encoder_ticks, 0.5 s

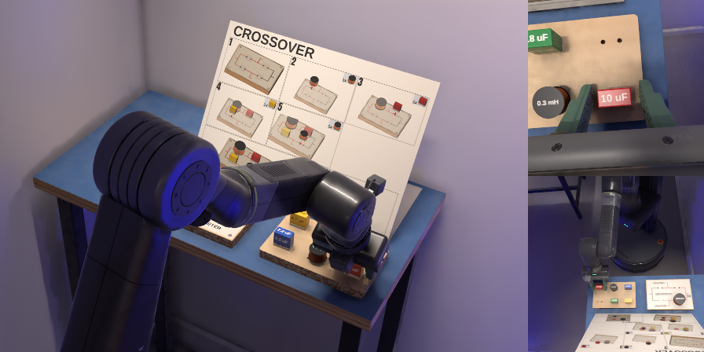R joints -32 35 81 6 38 -12, 603 276 39, 35 29 -89, 64 -77 0, 48. Torso joints 334. Base. Camera 88 -515 935, 31 73 -61, 93 -36 5
1688,2444,2966,2118,2480,1910,48,334,0,0,2048

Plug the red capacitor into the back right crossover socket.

1688,2448,2964,2117,2477,1911,8,334,0,0,2048
